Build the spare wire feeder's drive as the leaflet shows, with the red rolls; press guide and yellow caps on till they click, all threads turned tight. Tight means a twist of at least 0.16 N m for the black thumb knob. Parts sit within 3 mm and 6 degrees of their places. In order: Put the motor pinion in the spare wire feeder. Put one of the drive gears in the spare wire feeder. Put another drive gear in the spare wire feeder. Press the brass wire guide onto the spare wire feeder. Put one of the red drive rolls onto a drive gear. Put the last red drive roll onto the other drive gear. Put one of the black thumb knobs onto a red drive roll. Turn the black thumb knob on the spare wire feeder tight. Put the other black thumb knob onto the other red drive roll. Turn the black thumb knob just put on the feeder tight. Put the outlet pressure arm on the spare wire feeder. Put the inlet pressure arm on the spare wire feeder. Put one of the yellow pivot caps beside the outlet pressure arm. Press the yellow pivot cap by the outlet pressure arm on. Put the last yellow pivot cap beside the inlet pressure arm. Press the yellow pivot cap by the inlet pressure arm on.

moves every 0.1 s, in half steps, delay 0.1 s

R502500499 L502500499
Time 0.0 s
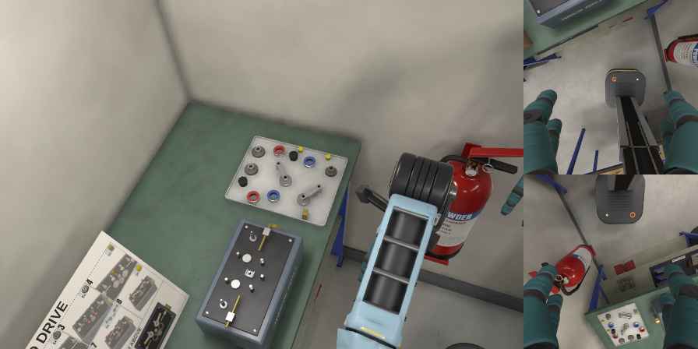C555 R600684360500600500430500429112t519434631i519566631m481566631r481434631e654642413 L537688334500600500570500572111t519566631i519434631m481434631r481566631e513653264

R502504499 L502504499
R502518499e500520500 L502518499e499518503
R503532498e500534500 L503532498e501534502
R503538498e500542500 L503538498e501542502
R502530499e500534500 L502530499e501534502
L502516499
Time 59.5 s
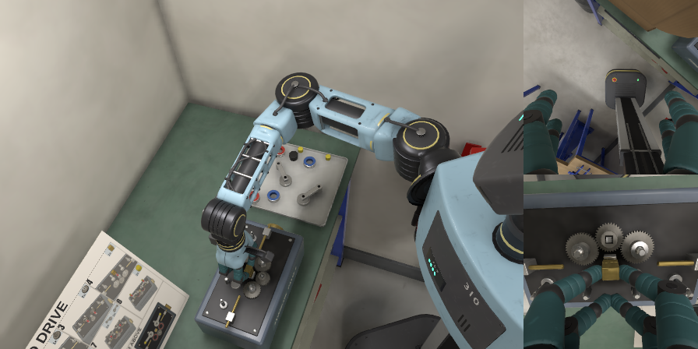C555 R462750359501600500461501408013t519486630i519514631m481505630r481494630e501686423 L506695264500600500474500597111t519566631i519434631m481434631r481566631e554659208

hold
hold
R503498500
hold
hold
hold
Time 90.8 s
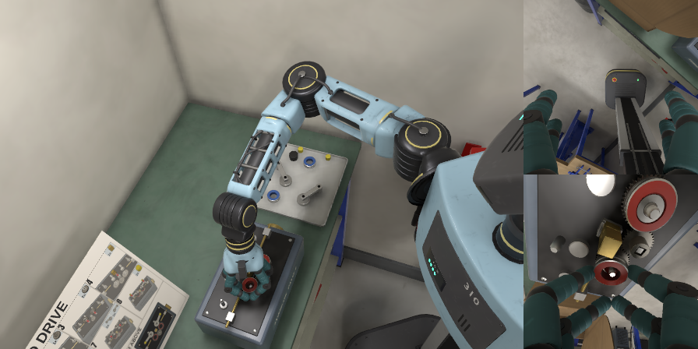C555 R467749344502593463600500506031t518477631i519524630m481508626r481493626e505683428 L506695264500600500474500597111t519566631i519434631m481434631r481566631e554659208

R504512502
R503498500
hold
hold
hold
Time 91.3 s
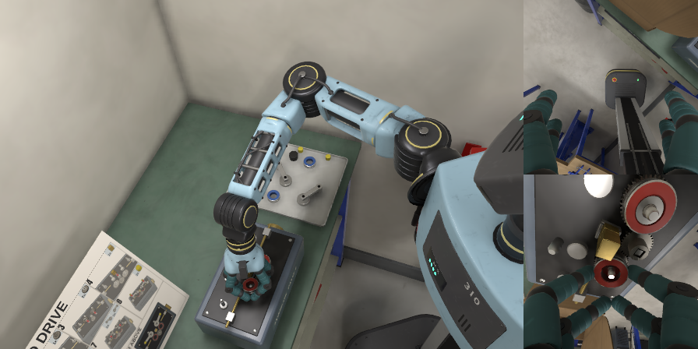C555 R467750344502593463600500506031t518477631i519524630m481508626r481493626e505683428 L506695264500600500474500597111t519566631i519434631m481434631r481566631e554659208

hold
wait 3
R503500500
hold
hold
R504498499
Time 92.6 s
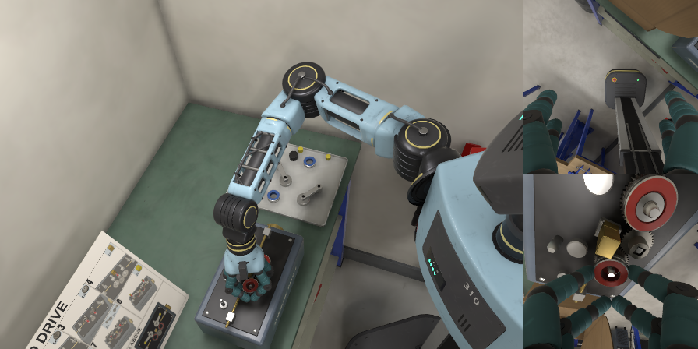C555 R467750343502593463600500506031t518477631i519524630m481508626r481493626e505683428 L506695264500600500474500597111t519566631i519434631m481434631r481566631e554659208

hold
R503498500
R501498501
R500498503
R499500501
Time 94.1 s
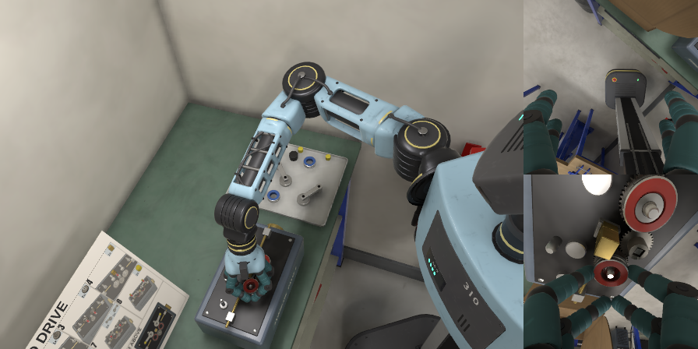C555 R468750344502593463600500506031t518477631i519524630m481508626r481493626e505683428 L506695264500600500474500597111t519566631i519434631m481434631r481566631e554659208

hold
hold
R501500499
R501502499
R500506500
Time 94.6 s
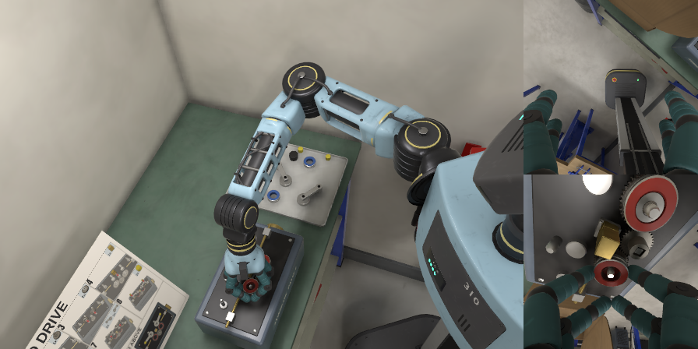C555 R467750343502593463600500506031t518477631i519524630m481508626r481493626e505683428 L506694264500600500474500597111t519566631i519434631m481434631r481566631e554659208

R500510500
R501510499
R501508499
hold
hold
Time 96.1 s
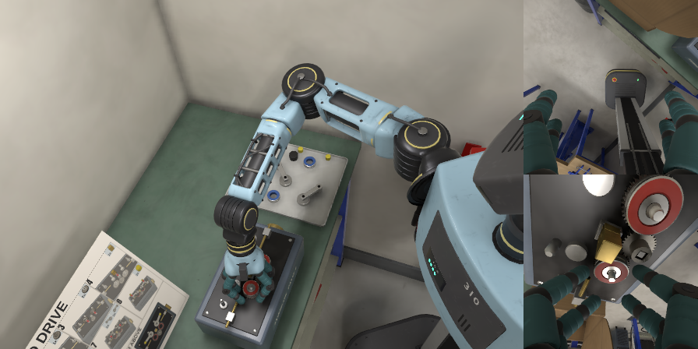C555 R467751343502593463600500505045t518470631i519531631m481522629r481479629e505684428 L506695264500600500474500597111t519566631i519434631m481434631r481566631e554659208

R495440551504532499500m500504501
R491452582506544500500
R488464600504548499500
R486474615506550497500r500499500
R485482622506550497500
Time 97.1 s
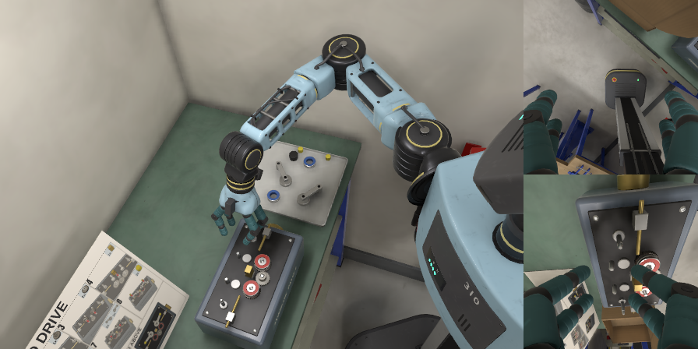C555 R461738381484595473586500449043t518471631i519530631m481528631r481471631e530679445 L506694264500600500474500597111t519566631i519434631m481434631r481566631e554659208

R485524622507550496500
R483538618507552496500
R485550617504552496500
R485556614504552496500
R487560613504550496500
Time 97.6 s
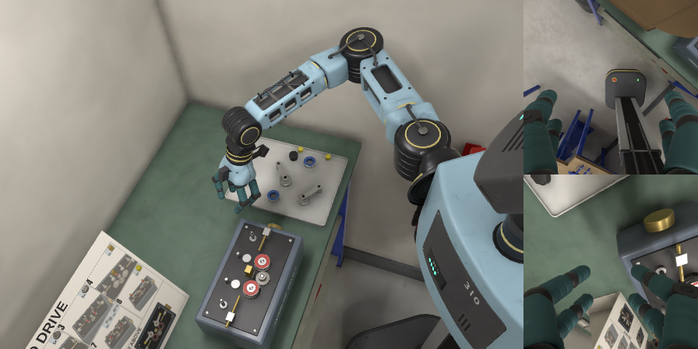C555 R457744405480596482564499423043t518471631i519530631m481529631r481471631e537678447 L506694265500600500474500597111t519566631i519434631m481434631r481566631e554659208

R487560613504552496500
R487562613504552496500
R487564610504552496500
R487566604504550496500
R489568592504548496500
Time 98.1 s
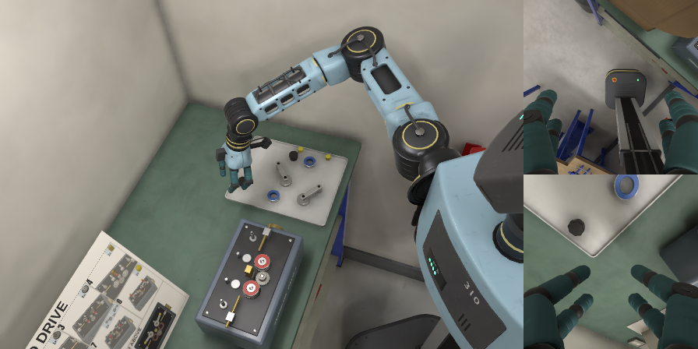C555 R454757427478597491534499406043t518471631i519529631m481529631r481471631e536679447 L506694265500600500474500597111t519566631i519434631m481434631r481566631e554659208

R491570576504544496500
R495568551503534497500
R499560525
R501542510
hold
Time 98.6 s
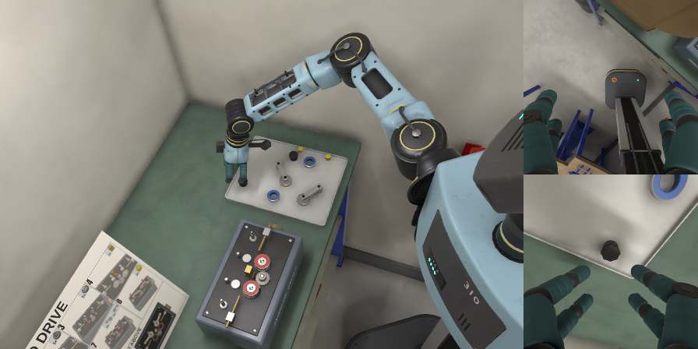C555 R452770439480598498510500401043t518471631i519529631m481529631r481471631e531681445 L506694265500600500474500597111t519566631i519434631m481434631r481566631e554659208

hold
R503500497500502500500
hold
hold
hold
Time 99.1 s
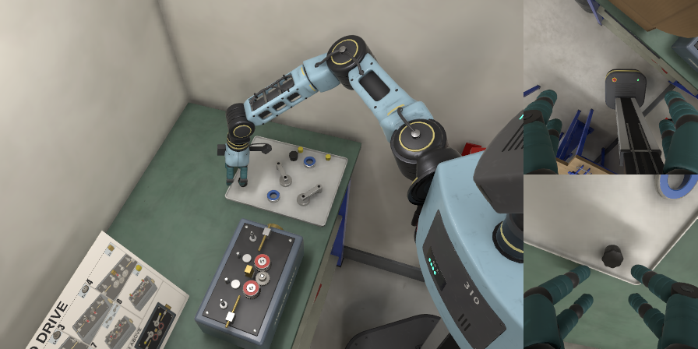C555 R452772439480598498509500400043t518471631i519529631m481529631r481471631e531682445 L506694265500600500474500597111t519566631i519434631m481434631r481566631e554659208

R502508496t500504500i500496500m500497500r500504500
R503516494i500495499m500495499r500505499
R503526494501498501500i500496500m500497500r500503500
R504528496t500504499i500495499m500495499r500505499
R503528497t500501500i500500501m500501501r500499501
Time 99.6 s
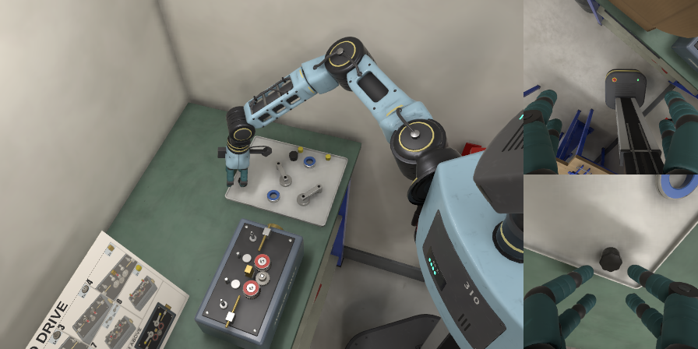C555 R452775439479598498509500400034t518475631i519525631m481525630r481476630e529683444 L506694265500600500474500597111t519566631i519434631m481434631r481566631e554659208

R503524497i500500501m500500501r500499501
R501516499m500501501
R501510499
hold
hold
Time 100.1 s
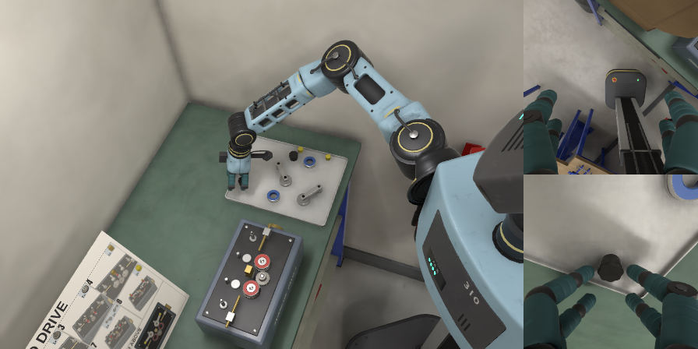C555 R452779439479598498510500400034t518475631i519525631m481525631r481474631e528684444 L506694265500600500474500597111t519566631i519434631m481434631r481566631e554659208

hold
hold
Rt500512500i500487500m500487500r500512500
hold
Rt500506500i500494500m500494500r500507500
Rt500503498i500493497m500496498r500504498
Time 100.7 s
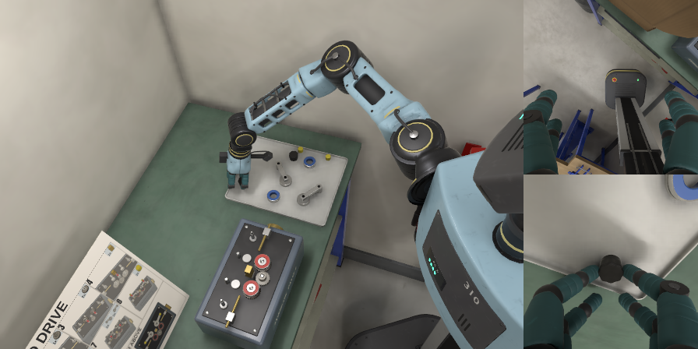C555 R452779439479598498510500400022t518481632i519520633m481515632r481484631e528684444 L506694265500600500474500597111t519566631i519434631m481434631r481566631e554659208

Rt500507496i500486493m500492495r500509495
Rt500511495i500480491m500486493r500513493
Ri500482493m500489495r500511495
Rt500513496i500481493m500492497r500508497
hold
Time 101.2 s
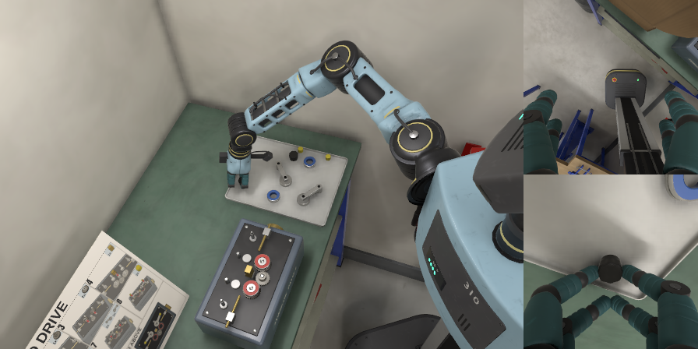C555 R452779439479598498510500400021t518481631i519518631m481506627r481493627e528684444 L506694265500600500474500597111t519566631i519434631m481434631r481566631e554659208

hold
R503474500500502500500
R504448496500508500500
R508416479500528500500
R513398455500548500500
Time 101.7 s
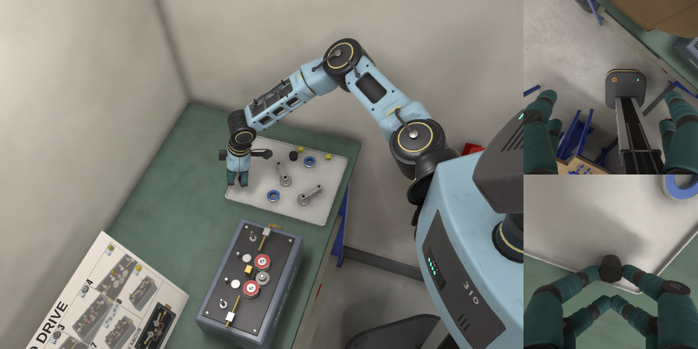C555 R452775439479598499508500400020t518482631i519519631m481506627r481493627e529683444 L506695265500600500474500597111t519566631i519434631m481434631r481566631e554659208

R522394429500564500500
R527398411500572500500
R530406399500576500500
R532410392500576500500
R533416388500574500500
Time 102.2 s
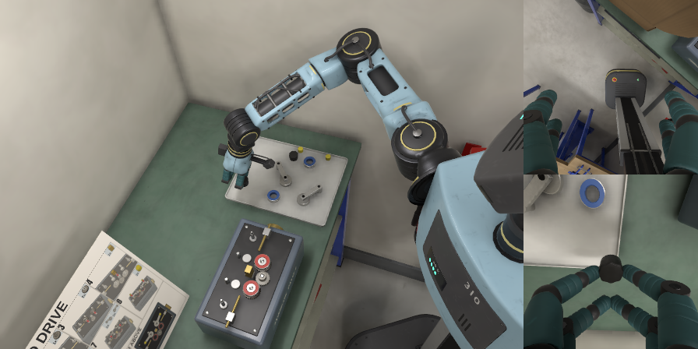C555 R457754422481598509461500408020t518482631i519519631m481506627r481494627e535679446 L506695265500600500474500597111t519566631i519434631m481434631r481566631e554659208

R533418385500574500500
R535428381500574500500
R535438376499576499500
R538452370499576499500i500480492
R540466366499574499500e406510453
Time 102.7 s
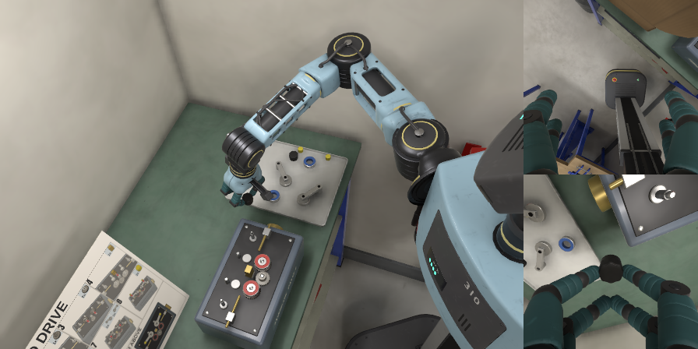C555 R464741400487598517421500438020t518482631i519519631m481506627r481494627e526680443 L506694265500600500474500597111t519566631i519434631m481434631r481566631e554659208

R540476363501574499500
R540484363501574499500
R540494369501574499500
R538506381500570500500
R528522415500552500500
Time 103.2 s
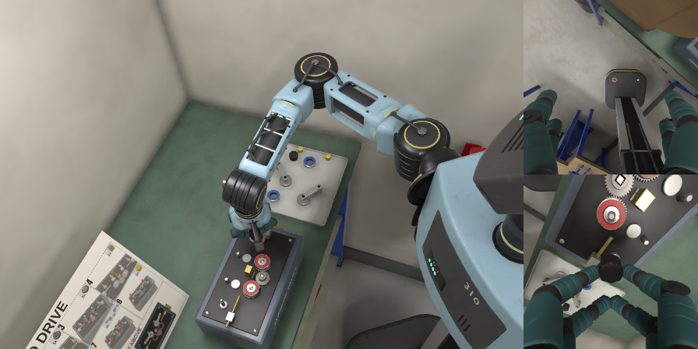C555 R471738374497598521401500483020t518482631i519519631m481506627r481494627e508683431 L506695264500600500474500597111t519566631i519434631m481434631r481566631e554659208

R518534448497534500500
R509530478
hold
R504506499
hold
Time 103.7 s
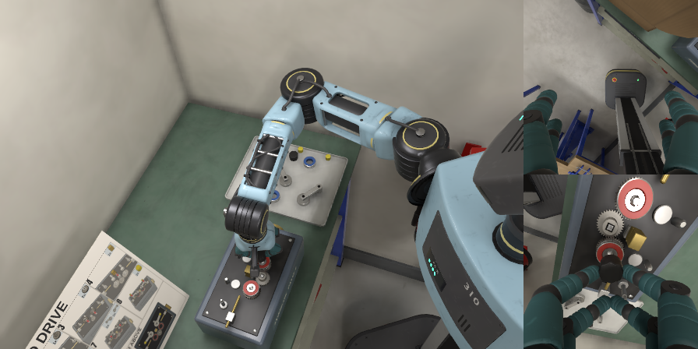C555 R473743368500598521400501498020t518482631i519519631m481506627r481494627e504685426 L506694264500600500474500597111t519566631i519434631m481434631r481566631e554659208

hold
hold
R503502500
R503504500
R503508500
R503510500
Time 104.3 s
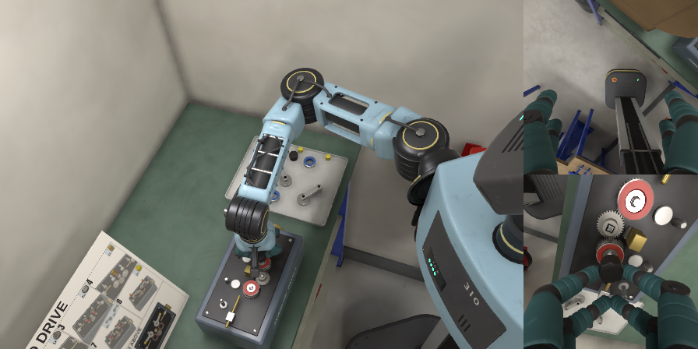C555 R473743368500598521400501498020t518482631i519519631m481506627r481494627e504685426 L506695264500600500474500597111t519566631i519434631m481434631r481566631e554659208

R503512500
R503512500
R503510500
R503510500
R503510500
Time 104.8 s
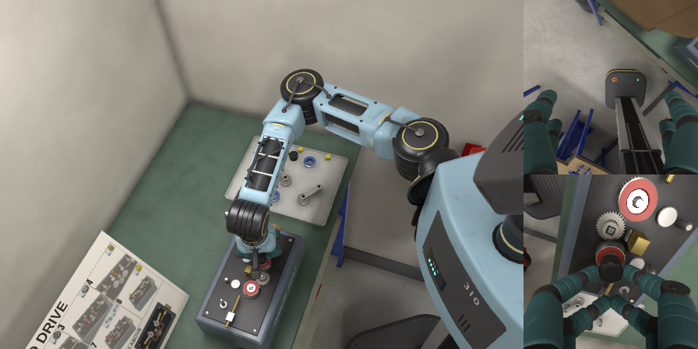C555 R473746368500598521400501498020t518482631i519519631m481506627r481494627e504686426 L506695264500600500474500597111t519566631i519434631m481434631r481566631e554659208

R503510500
hold
R501504499
hold
R501500499
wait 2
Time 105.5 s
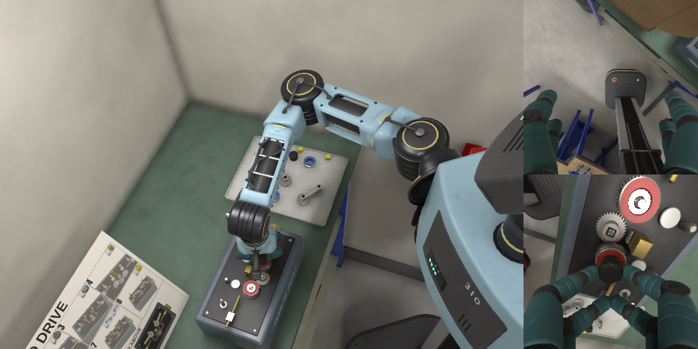C555 R473747368500598520400500498020t518482631i519518631m481506627r481494627e504687426 L506694264500600500474500597111t519566631i519434631m481434631r481566631e554659208

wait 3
R504500499501520501500
R509500498501542501500
R513500496500574500500
R514500495500596500500
R517500492500612500500
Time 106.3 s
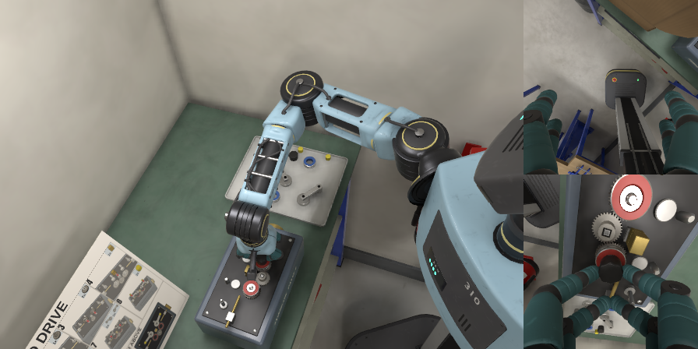C555 R474747367503598520401500515020t518482631i519518631m481506627r481494627e504687426 L506694264500600500474500597111t519566631i519434631m481434631r481566631e554659208

R517500489500618500500
R515500486500622500500e503502503
R513500485500622500500e505500506
R511500482500622500500e507498507
R508500482500618500500
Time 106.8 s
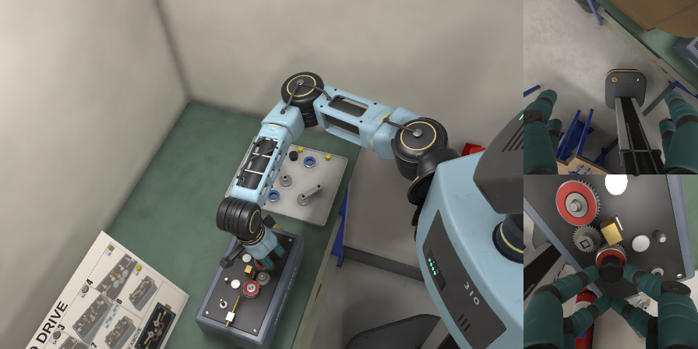C555 R477747365517598511447500585020t518482631i519519631m481506627r481494627e504688427 L506694265500600500474500597111t519566631i519434631m481434631r481566631e554659208

R506500483500602500500
R503500486500580500500
R503500492500550500500
hold
hold
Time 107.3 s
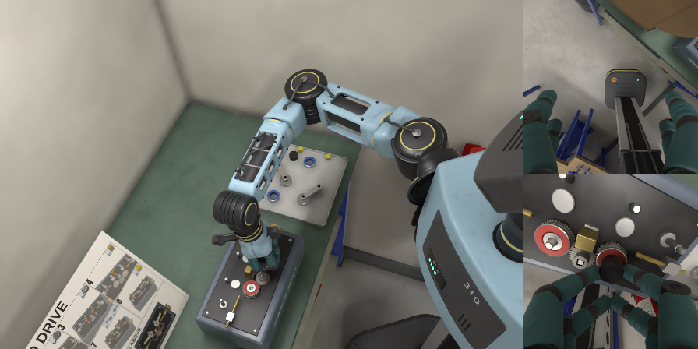C555 R478747363520598500503500600020t518483631i519519631m481506627r481494627e506688428 L506694265500600500474500597111t519566631i519434631m481434631r481566631e554659208

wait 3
Rt500505499i500489497m500497499r500503499
Rt500501500i500501500m500499500r500499500
Rt500498500i500502500m500502500r500498500
Rt500496500i500504500m500504500r500496500
Rt500494499i500504499m500511501r500491501
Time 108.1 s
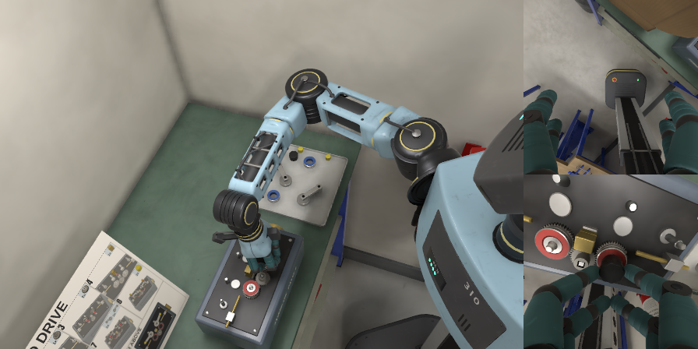C555 R478747362520598499505500600025t518481631i519522632m481507627r481492627e506688428 L506695264500600500474500597111t519566631i519434631m481434631r481566631e554659208

Rt500496500i500504499m500512503r500489503
Ri500501500m500511503r500489503
Ri500499500m500508502
R501498499m500505501r500495501
R501496499r500497501
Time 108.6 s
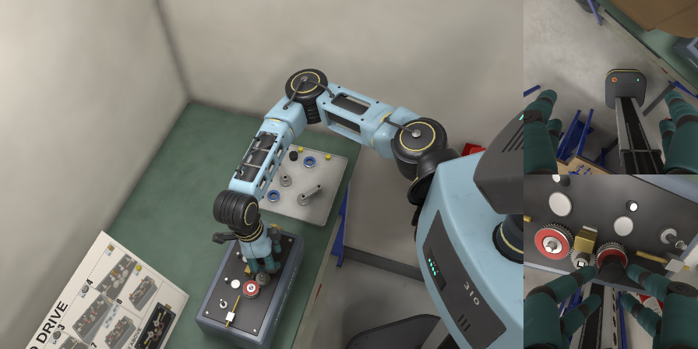C555 R478747362520598499505500600032t518476631i519524631m481521630r481479630e506688428 L506694264500600500474500597111t519566631i519434631m481434631r481566631e554659208

R499490499501500507500
R494484500501500518500m500501500
R486482502502500528500
R479488503501500534500
R479492503502500528500
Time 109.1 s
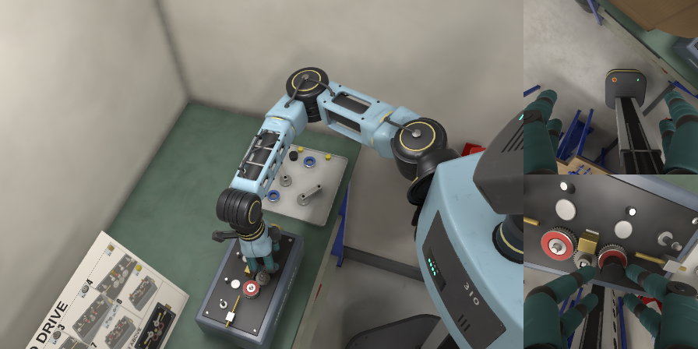C555 R476745362511599500505500600032t518476631i519524631m481523631r481477631e508687430 L506695264500600500474500597111t519566631i519434631m481434631r481566631e554659208

R484496501501500518500
hold
hold
hold
R503500500
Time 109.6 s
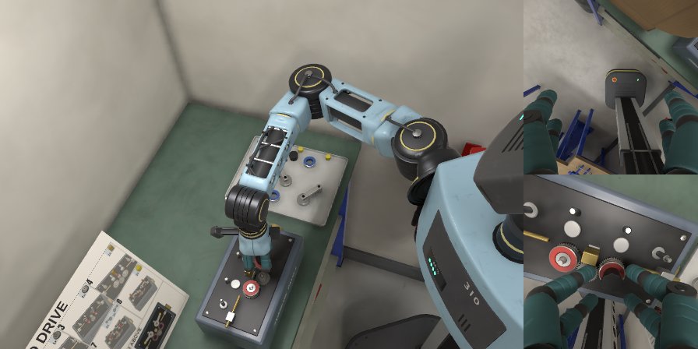C555 R473745363501600500505500600032t518476631i519524631m481523631r481477631e508687431 L506695264500600500474500597111t519566631i519434631m481434631r481566631e554659208

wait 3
R501500501
hold
hold
R503500500
hold
hold
Rt500510500i500495500m500496500r500505500
hold
Rt500505500i500495500r500505500
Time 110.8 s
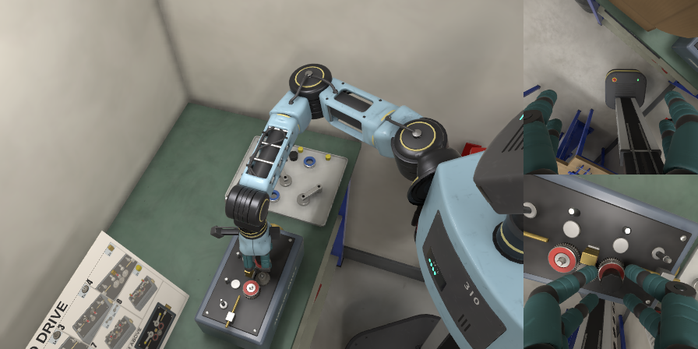C555 R473745363501600500505500600021t518483631i519521631m481521631r481480631e508687431 L506695264500600500474500597111t519566631i519434631m481434631r481566631e554659208

Rt500503500i500495500m500496500r500505500
Ri500495500m500496500r500505500
Ri500496500m500496500
Ri500498500m500499500r500501500
Rt501504499i500494498m500495499r500506498
R503498500499492501500t501500500i500499500m500498500r500501500
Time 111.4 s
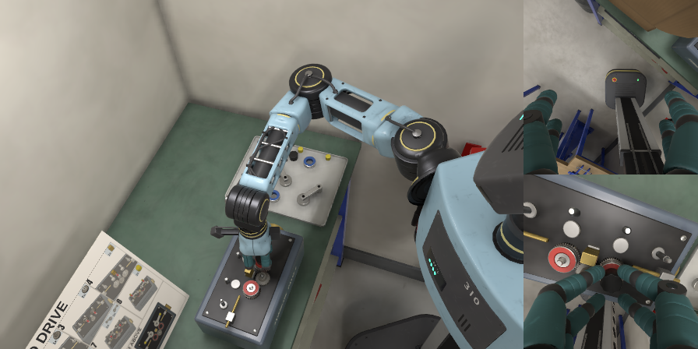C555 R473745363501600500505500600012t518486631i519515631m481516631r481486631e508687431 L506695264500600500474500597111t519566631i519434631m481434631r481566631e554659208

R503498500499478501500t500499500
R503498500500448500500m500500501r500498501
R503498500500412500500
R501498499500382500500
R501500499500364500500e497494500
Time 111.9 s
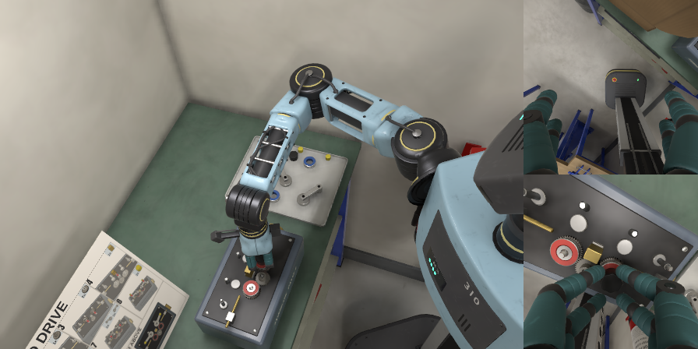C555 R473745363500600500475500597011t518486631i519513631m481514631r481487631e508687431 L506694264500600500474500597111t519566631i519434631m481434631r481566631e554659208

R503500500499358501500
R503500500499356501500
R501498501499356501500
R501498501500356500500
R501498501500356500500
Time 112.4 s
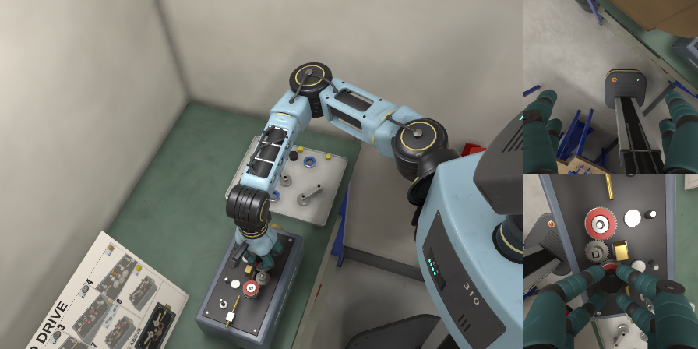C555 R473745363500600500407500536011t518486631i519514631m481514631r481486631e509686431 L506694264500600500474500597111t519566631i519434631m481434631r481566631e554659208

R503498500500354500500
R501500499500354500500e497492500
R501498499500354500500
R501498499500356500500
R503498500500356500500
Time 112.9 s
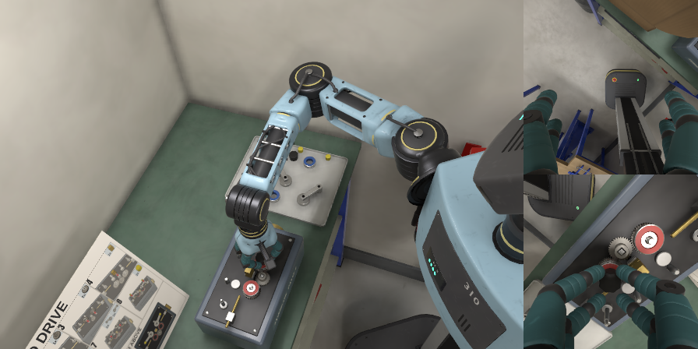C555 R473745363500600500418500442011t518486631i519514631m481514631r481486631e508685431 L506694264500600500474500597111t519566631i519434631m481434631r481566631e554659208

R503500500500356500500
R503500500500356500500
R503500500500354500500
R503498500500354500500
R503498500499354501500e499496499
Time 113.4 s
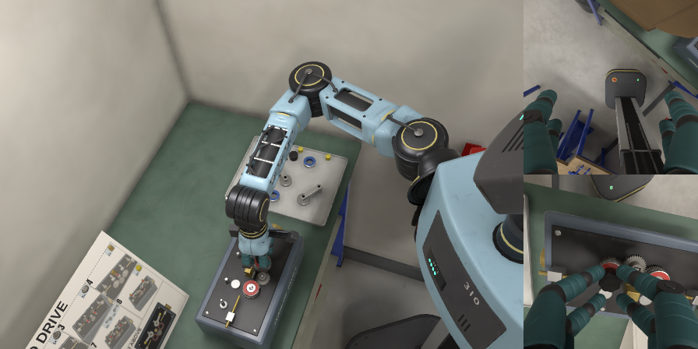C555 R473745363500600500502500400011t518486631i519514631m481514631r481486631e508686431 L506695264500600500474500597111t519566631i519434631m481434631r481566631e554659208

R503498500499356501500
R503498500500356500500
R503500500500356500500
R501498499500354500500e497494500
R501500499500354500500
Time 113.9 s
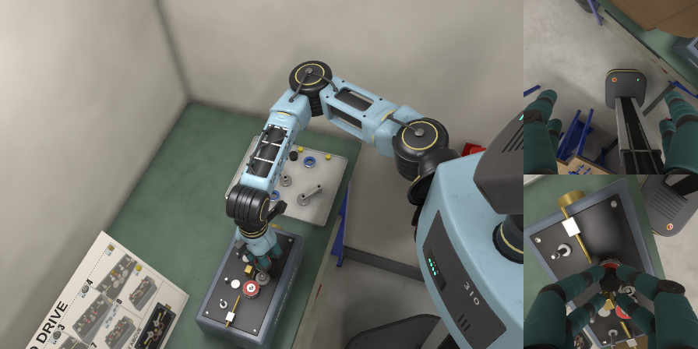C555 R473745363500600500584500446011t518486631i519514631m481514631r481486631e508685431 L506694264500600500474500597111t519566631i519434631m481434631r481566631e554659208

R501498499499356501500
R503500500499356501500
R503498500499356501500
R503498500500354500500
R503502500501370501500
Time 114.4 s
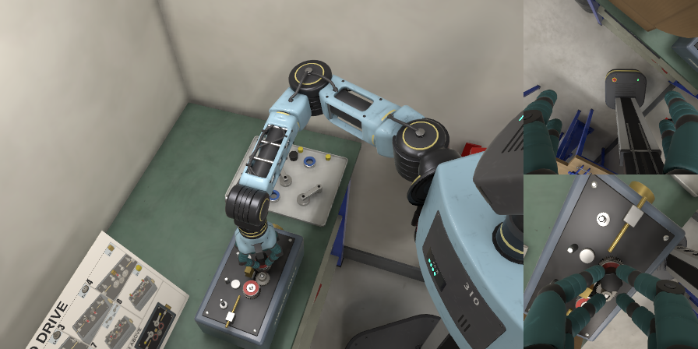C555 R473745363500600500595500530011t518486631i519514631m481514631r481486631e508684431 L506694264500600500474500597111t519566631i519434631m481434631r481566631e554659208

R503508500500396500500e496498496
R503514500499432501500e500498500
R503516500499462501500
R503512500
R503508500
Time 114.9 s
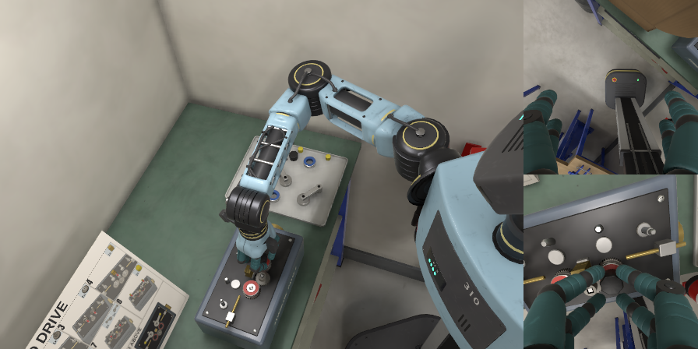C555 R473747363500600500556500583011t518486631i519514631m481514631r481486631e508684431 L506695264500600500474500597111t519566631i519434631m481434631r481566631e554659208

hold
hold
hold
hold
Rt500505500i500495500m500495500r500505500
hold
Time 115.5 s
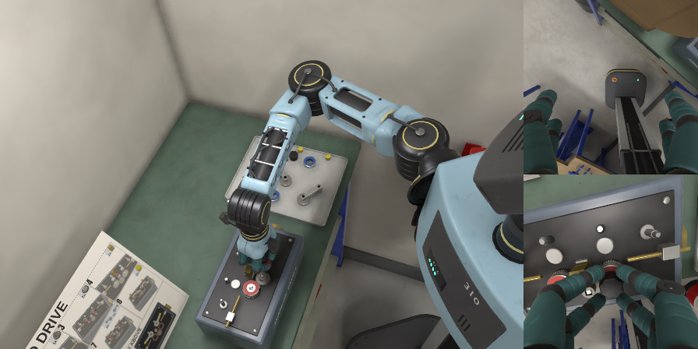C555 R474748363500600500554500584011t518486631i519514631m481514631r481486631e508685431 L506695264500600500474500597111t519566631i519434631m481434631r481566631e554659208

Rt500505500i500495500m500495500r500505500
Rt500505500i500495500m500495500r500505500
Rt500505500i500500499m500495500r500505500
Rt500502499i500496498m500496498r500503498
Rt500505497i500490496m500491496r500509496
Rt500506497i500488496m500489495r500510495
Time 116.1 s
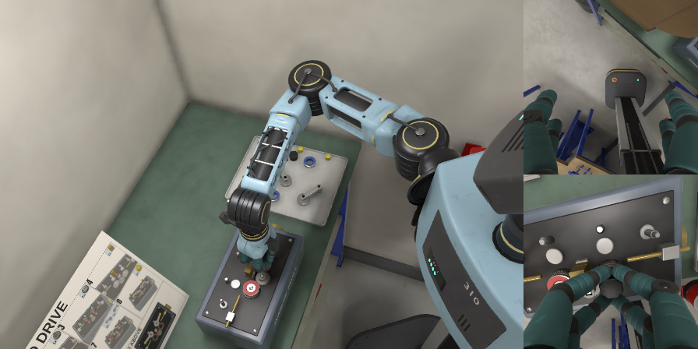C555 R473748363500600500554500584000t518493631i519509631m481507631r481493631e508685431 L506695264500600500474500597111t519566631i519434631m481434631r481566631e554659208

R503498500500524500500
R501498499500566500500
R501498499501606499500
R501498499501632499500t500506498i500490496r500510496
R501498499500642500500t500507497i500489495m500488495r500511495
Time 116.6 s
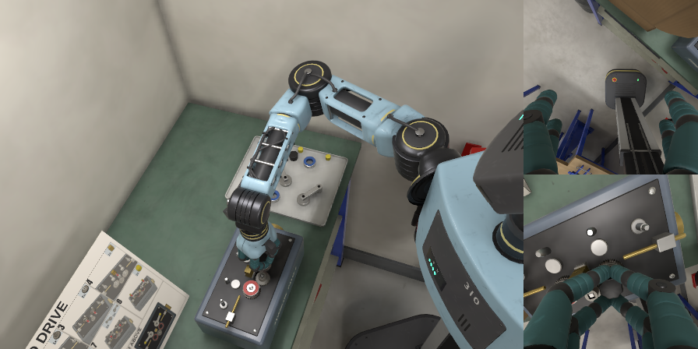C555 R473748363500600500580500561000t519494631i519506631m481506631r481494630e508685431 L506694264500600500474500597111t519566631i519434631m481434631r481566631e554659208

R501498499500644500500t500508496i500488494m500487494r500512494e497498497
R503498500500646500500i500487494m500486493r500512494
R503498500500646500500
R501498499500646500500
R501498499500646500500
